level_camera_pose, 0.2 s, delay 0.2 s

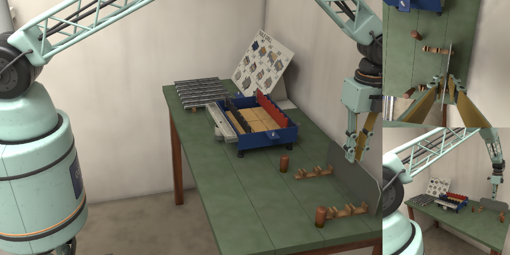R 483 653 979, 0 100 0, 98 0 20, 17. Base. Camera 795, -1 49 87, 100 3 0
R621663495500600500598500520017 B500500500

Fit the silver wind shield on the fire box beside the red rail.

R621669495500600500598500520017
